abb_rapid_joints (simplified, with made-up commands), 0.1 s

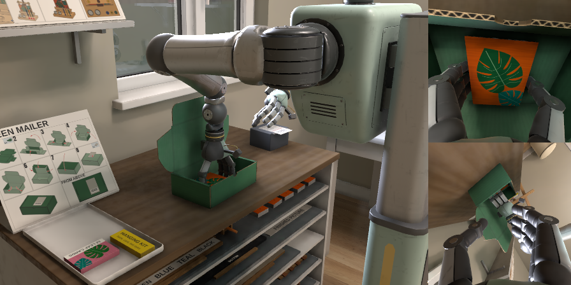R joints 77 75 -99 98 -39 50 -25, 473 -262 952, 0 88 -47, -86 24 45, 43, tips 0 -31 145, 23 30 147, 0 30 147, -23 30 147. L joints 88 2 -117 85 -63 0 85, 482 -23 801, 0 1 -100, -3 100 1, 96, tips 0 56 146, 23 -58 147, 0 -58 147, -23 -58 147. Torso joints 750. Base. Camera -335 924 1382, 62 -71 -34, -76 -65 -1
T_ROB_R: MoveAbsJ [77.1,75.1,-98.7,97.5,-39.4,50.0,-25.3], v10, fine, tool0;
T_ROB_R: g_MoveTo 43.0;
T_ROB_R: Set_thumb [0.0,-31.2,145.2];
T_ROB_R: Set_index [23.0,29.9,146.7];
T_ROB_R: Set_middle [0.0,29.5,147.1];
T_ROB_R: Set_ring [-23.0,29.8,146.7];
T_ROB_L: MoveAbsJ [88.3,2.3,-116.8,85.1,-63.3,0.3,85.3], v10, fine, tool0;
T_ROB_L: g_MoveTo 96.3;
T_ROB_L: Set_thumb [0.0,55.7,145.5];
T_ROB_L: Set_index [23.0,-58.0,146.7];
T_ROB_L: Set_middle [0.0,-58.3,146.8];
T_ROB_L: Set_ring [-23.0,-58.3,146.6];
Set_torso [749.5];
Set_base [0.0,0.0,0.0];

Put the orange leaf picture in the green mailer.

T_ROB_R: MoveAbsJ [77.2,75.1,-98.7,97.5,-39.5,50.0,-25.3], v20, fine, tool0;
T_ROB_R: Set_thumb [0.0,-30.9,145.2];
T_ROB_R: Set_index [23.0,29.3,146.6];
T_ROB_R: Set_middle [0.0,29.0,147.1];
T_ROB_R: Set_ring [-23.0,29.4,146.6];
T_ROB_L: MoveAbsJ [88.5,2.0,-117.1,85.1,-63.3,0.5,85.4], v20, fine, tool0;
T_ROB_L: g_MoveTo 97.5;
T_ROB_L: Set_thumb [0.0,56.0,145.7];
T_ROB_L: Set_index [23.0,-59.1,147.0];
T_ROB_L: Set_middle [0.0,-59.3,147.2];
T_ROB_L: Set_ring [-23.0,-59.3,146.8];
Set_torso [748.3];
Set_base [-0.1,-0.1,0.0];
